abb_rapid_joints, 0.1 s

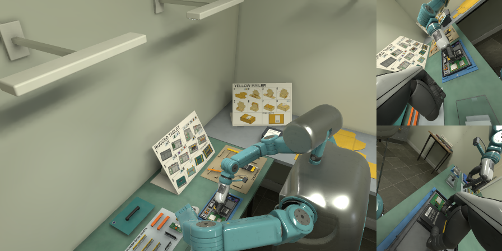R joints 65 23 -79 96 75 -56 -24, 418 26 15, 0 0 -100, 0 100 0, 27, tips 16 19 107, 16 76 108, 6 45 63. L joints 122 54 -143 110 122 -20 -40, 457 219 71, 0 0 -100, -42 91 0, 0, tips 21 -44 80, 17 -47 124, 6 -43 74. Torso joints 292. Base. Camera 14 922 1145, 46 -70 -55, -84 -54 -2
T_ROB_R: MoveAbsJ [65.4,22.8,-78.7,96.2,74.7,-56.5,-24.2], vmax, fine, tool0;
T_ROB_R: g_MoveTo 26.5;
T_ROB_R: Set_thumb [16.5,18.9,106.7];
T_ROB_R: Set_index [16.2,76.2,107.7];
T_ROB_R: Set_middle [6.4,44.5,62.7];
T_ROB_L: MoveAbsJ [121.9,53.5,-143.2,110.1,121.6,-20.2,-40.1], vmax, fine, tool0;
T_ROB_L: g_MoveTo 0.0;
T_ROB_L: Set_thumb [21.1,-43.9,80.2];
T_ROB_L: Set_index [17.3,-47.4,124.3];
T_ROB_L: Set_middle [5.9,-43.2,74.2];
Set_torso [291.7];
Set_base [0.0,0.0,0.0];

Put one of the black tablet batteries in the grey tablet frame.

T_ROB_R: MoveAbsJ [64.7,22.7,-77.9,94.3,77.7,-56.5,-26.1], vmax, fine, tool0;
T_ROB_R: g_MoveTo 11.3;
T_ROB_R: Set_thumb [16.3,25.5,104.6];
T_ROB_R: Set_index [17.3,68.0,105.4];
T_ROB_R: Set_middle [6.4,44.5,62.6];
T_ROB_L: Set_thumb [21.4,-44.2,80.5];
T_ROB_L: Set_index [17.3,-47.6,124.3];
T_ROB_L: Set_middle [5.8,-43.2,74.1];
